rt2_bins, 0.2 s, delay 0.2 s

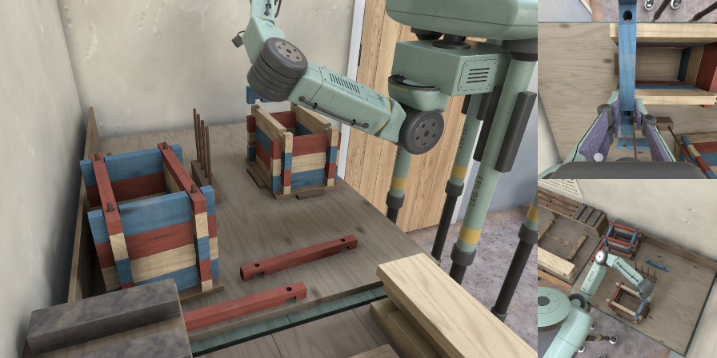R 467 -353 1061, 0 -1 -100, 0 100 0, 20. Base. Camera 843 673 1340, -32 -82 -47, -93 36 1

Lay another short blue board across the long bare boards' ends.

0 128 129 119 126 128 128 234 128 128 128
